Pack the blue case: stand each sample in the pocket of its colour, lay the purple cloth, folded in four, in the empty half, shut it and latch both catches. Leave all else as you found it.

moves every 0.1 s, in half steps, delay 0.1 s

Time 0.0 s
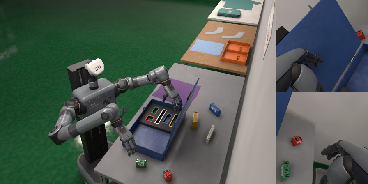C536 R485755470500600500565500424096t517487622i529606624m506607625r482607621e388744481 L551746548500600500436500577096t517513622i529394623m506393625r482393621e538751640

hold
R500496500 L500498500
R500490500e500490500 L500490500e500490500
R500480500e500480500 L500480500e500478500
R498470501e500470500 L498470501e499468503
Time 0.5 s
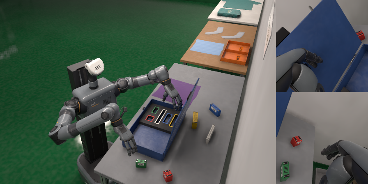C536 R485754470500600500565500424096t517487622i529606624m506607625r482607621e388743481 L551744547500600500436500577096t517513622i529394623m506393625r482393621e538750640

R498462501e500462500 L498460501e500464500
R500452500e501456502 L500452500e501458497
R500454500e503460501 L500454500e501460494
R500458500e502460499 L500458500e501462497
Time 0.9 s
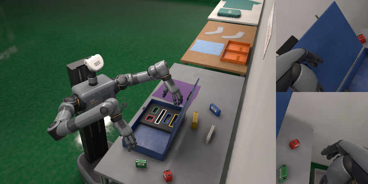C536 R485746470500600500565500424096t517487622i529606624m506607625r482607621e388735481 L551736547500600500436500577096t517513622i529394623m506393625r482393621e538742640

R500458500e500458500 L500456500e500458500
R500460500e500458500 L500460500e499460503
R498460501e500460500 L498462501e500462500
R500458500e500460500 L500458500e500460500
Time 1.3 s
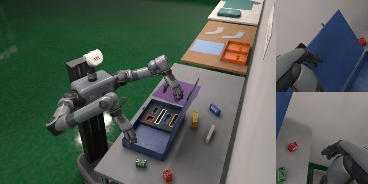C536 R485736470500600500565500424096t517487622i529606624m506607625r482607621e388726481 L551726548500600500436500576096t517513622i529394623m506393625r482393621e538733639

R500460500e500460500 L500460500e500460500
R500462500e500462500 L500462500e501462502
R500460500e500460500 L500460500e500458500
R498460501e500460500 L500460500e500458500
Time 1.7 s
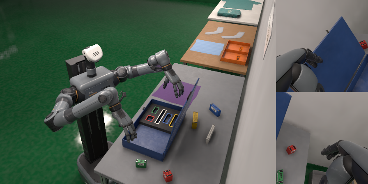C536 R485728470500600500565500424096t517487622i529606624m506607625r482607621e388718481 L551718548500600500436500576096t517513622i529394623m506393625r482393621e538725639

R498458501e500458500 L498458501e500460500
R500456500e500458500 L498456501e500458500
R500456500e500458500 L500456500e500458500
R500458500e500458500 L500458500e500458500
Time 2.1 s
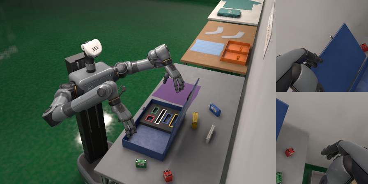C536 R485717470500600500565500424096t517487622i529606624m506607625r482607621e388709481 L551708548500600500436500576096t517513622i529394623m506393625r482393621e538716639

R500460500e500458500 L500460500e500458500
R500458500e500458500 L500460500e500458500
R500458500e500458500 L500458500e500458500
R500460500e500458500 L500460500e500458500
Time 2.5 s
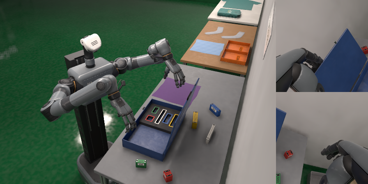C536 R485708470500600500565500424096t517487622i529606624m506607625r482607621e388699481 L551699548500600500436500576096t517513622i529394623m506393625r482393621e538706639

R498460501e498458501 L500458500e500458500
R498462501e500462500 L500462500e500462500
R500466500e500464500 L498466501e499464503
R500472500e499468498 L498470501e499466506
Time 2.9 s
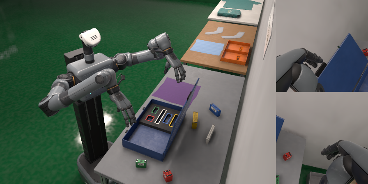C536 R485700470500600500565500424096t517487622i529606624m506607625r482607621e388691481 L551690547500600500436500576096t517513622i529394623m506393625r482393621e538698639

R500480500e497474499 L500480500e499472506
R500490500 L500490500
hold
hold
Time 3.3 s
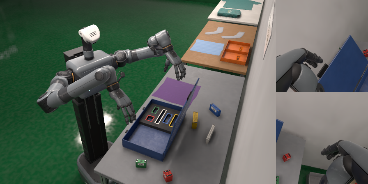C536 R485697470500600500565500424096t517487622i529606624m506607625r482607621e388685481 L551687548500600500436500576096t517513622i529394623m506393625r482393621e537692640

hold
hold
hold
E512489
E536466
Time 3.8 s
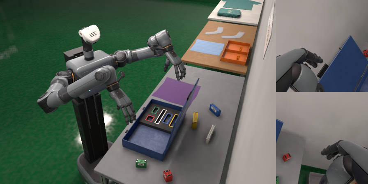C536 R485696470500600500565500424096t517487622i529606624m506607625r482607621e388685481 L551687548500600500436500576096t517513622i529394623m506393625r482393621e538692640

E562442
E573431
E563440
hold
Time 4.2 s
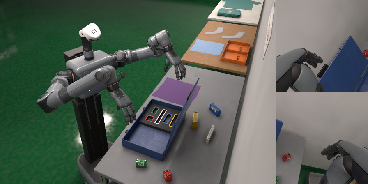C536 R485696470500600500565500424096t517487622i529606624m506607625r482607621e388685481 L551687548500600500436500576096t517513622i529394623m506393625r482393621e538692640

hold
hold
hold
hold
hold
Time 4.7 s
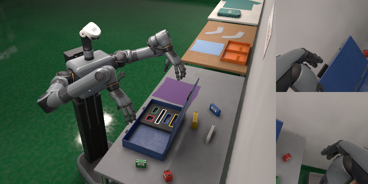C536 R485696470500600500565500424096t517487622i529606624m506607625r482607621e388685481 L551687548500600500436500576096t517513622i529394623m506393625r482393621e538692640

hold
R499522502
R497550503
R494576501
R492592502
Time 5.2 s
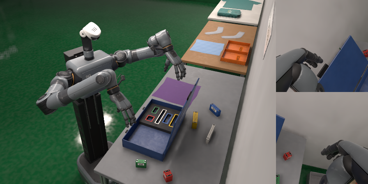C536 R484704470500600500565500424096t517487622i529606623m506607625r482607621e386687481 L551687548500600500436500576096t517513622i529394623m506393625r482393621e538692640

R490602502
R493602504
R493602504
R493602504
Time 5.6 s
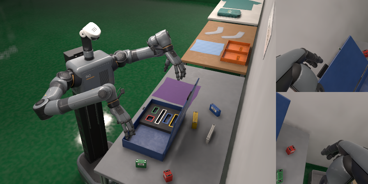C536 R483726471500600500565500424096t517487622i529606623m506607625r482607621e380695480 L551687548500600500436500576096t517513622i529394623m506393625r482393621e538692640

R493602504
R493604504
R493602504
R493598504
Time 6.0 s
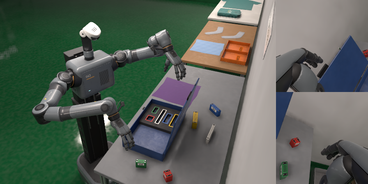C536 R481748472500600500565500424096t517487622i529606623m506607625r482607621e376703480 L551687548500600500436500576096t517513622i529394623m506393625r482393621e538692640

R495580503
R497558503e497530505
R498528500
hold
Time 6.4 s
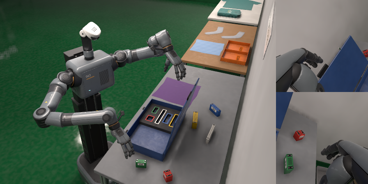C536 R480764472500600500565500424096t517487622i529606623m506607625r482607621e375710481 L551687548500600500436500576096t517513622i529394623m506393625r482393621e537692640

hold
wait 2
R500500500
R500500502502500500500
R502502510505502497500
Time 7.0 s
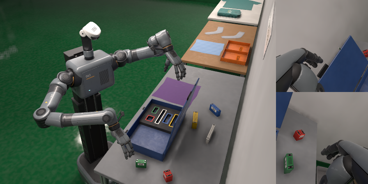C536 R480764472500600500565500424096t517487622i529606623m506607625r482607621e375711481 L551687548500600500436500576096t517513622i529394623m506393625r482393621e537692641

R507506521514504490500
R515508535523508486500
R521508551534512481500e497514503
R526506564546516476500e495514503
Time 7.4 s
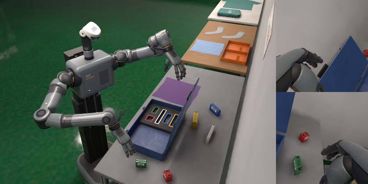C536 R483765479508599513561505421096t517487622i529606623m506607625r482607621e374713482 L551687548500600500436500576096t517513622i529394623m506393625r482393621e537692641

R530502573557520472500e491524506
R535492582568526469500e490532509
R537476582579534468500e490534511
R540460577591540467500e487538514
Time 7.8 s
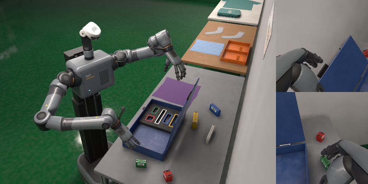C536 R490764496534579551551530419096t517487622i529606623m506607625r482607621e373718483 L551687548500600500436500576096t517513622i529394623m506393625r482393621e537692641

R539448565600546469500e485542516
R537434542610554471500e482544519
R535426516621560474500e479550524
R528426481632564478500e478550526
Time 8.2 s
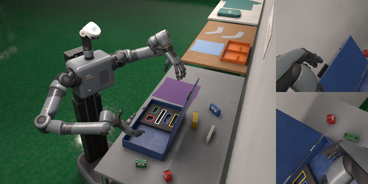C536 R500750509569517570536576446096t517487622i529606623m506607625r482607621e370726486 L551687548500600500436500576096t517513622i529394623m506393625r482393621e537692641

R518434448639566480500e477550530
R507444422646566482500e475550533
R499452412648562484500e479546532
R492464411648556482500e485542531
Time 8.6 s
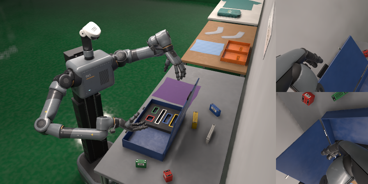C536 R504734495590458511539589523096t517487622i529606623m506607625r482607621e365736492 L551687548500600500436500576096t517513622i529394623m506393625r482393621e537691641

R484484411648552482500
R477514415648548484500
R471542423649546486500
R459560428644548489500
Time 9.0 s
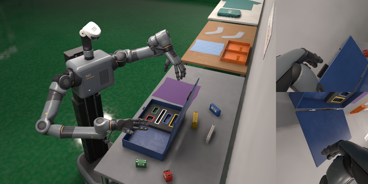C536 R500734473575481436566523571096t517487622i529606623m506607625r482607621e362744498 L551687548500600500436500576096t517513622i529394623m506393625r482393621e537691641

R441560430628552493500e476514520
R425552430614556496500e469504516
R416548443603556501500e467492510
R415546463592552504500e467486506
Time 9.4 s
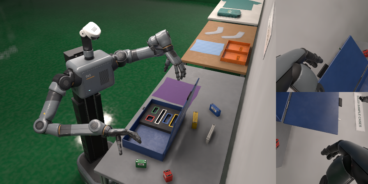C536 R485749457546548425588466532096t517487622i529606623m506607625r482607621e358747502 L551687548500600500436500576096t517513622i529394623m506393625r482393621e537692641

R419546487584548506500
R423542505577544510500
R431538519569540512500
R437534528559534512500e478482501
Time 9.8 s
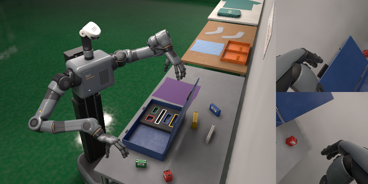C536 R469759456523585452592465483096t517487622i529606623m506607625r482607621e351744503 L551687548500600500436500576096t517513622i529394623m506393625r482393621e537691641

R445528534550530512500e479480499
R453520534543524514500
R460514530534520514500
R467510527526516512500
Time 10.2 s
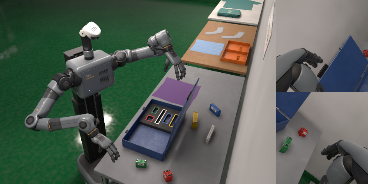C536 R455767465506599488586489450096t517487622i529606623m506607625r482607621e346741503 L551687548500600500436500576096t517513622i529394623m506393625r482393621e537691641

R478508520518510508500
R486506512512506505500
R493500506
hold
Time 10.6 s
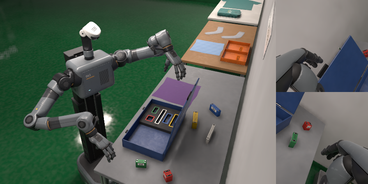C536 R450768469500600500582500443096t517487622i529606623m506607625r482607621e345740504 L551687548500600500436500576096t517513622i529394623m506393625r482393621e537691641

hold
hold
B500500504
B500500514
B500500528
